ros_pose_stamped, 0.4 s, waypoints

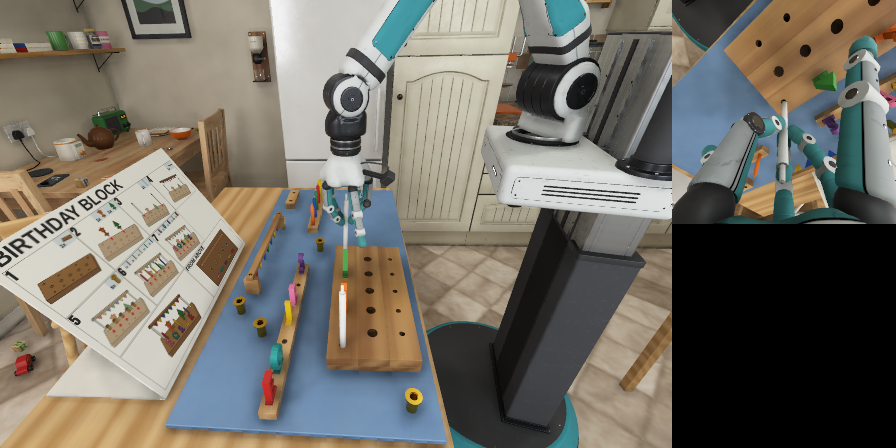R 462 241 132, 0 0 -100, 97 23 0, 6, tips 0 -11 147, 101 -33 139, 7 9 147, -7 9 147, -98 -31 142. Base. Camera 311 825 473, 25 -83 -51, -96 -27 -2
pose: {position: {x: 0.4616, y: 0.2412, z: 0.1317}, orientation: {x: 0.621, y: 0.784, z: 0.000, w: 0.002}}
gripper: {position: 0.0059}
thumb: {thumb_x: 0.0000, thumb_y: -0.0109, thumb_z: 0.1467}
index: {index_x: 0.1010, index_y: -0.0329, index_z: 0.1392}
middle: {middle_x: 0.0065, middle_y: 0.0087, middle_z: 0.1465}
ring: {ring_x: -0.0067, ring_y: 0.0089, ring_z: 0.1467}
little: {little_x: -0.0977, little_y: -0.0314, little_z: 0.1416}
base: {forward: 0.0000, left: 0.0000, turn_left: 0.000}

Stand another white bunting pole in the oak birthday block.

pose: {position: {x: 0.4608, y: 0.2415, z: 0.1237}, orientation: {x: 0.621, y: 0.784, z: 0.000, w: 0.002}}
gripper: {position: 0.0000}
thumb: {thumb_x: 0.0000, thumb_y: -0.0045, thumb_z: 0.1429}
index: {index_x: 0.1010, index_y: -0.0328, index_z: 0.1394}
middle: {middle_x: 0.0035, middle_y: 0.0045, middle_z: 0.1441}
ring: {ring_x: -0.0035, ring_y: 0.0048, ring_z: 0.1442}
little: {little_x: -0.1005, little_y: -0.0324, little_z: 0.1396}
